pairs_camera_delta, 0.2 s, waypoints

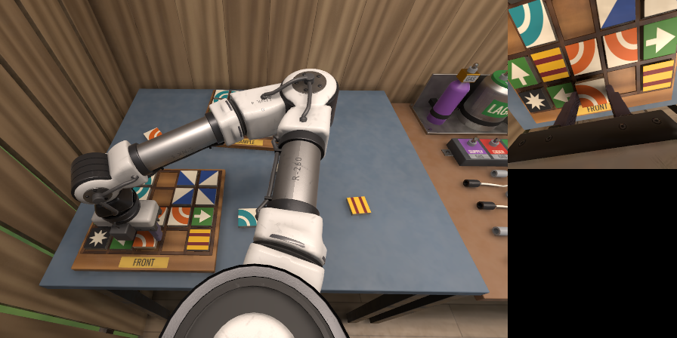R -249 151 567, -1 61 79, 100 1 0, 49. Base. Head 0 52. Camera 593, 0 -62 -79

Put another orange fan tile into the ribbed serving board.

position x=+2 y=+6 z=+8 rotation rx=+0.1 ry=+0.0 rz=-0.2 grip=-10 | base forward=+0 left=+0 turn_left=+0.0
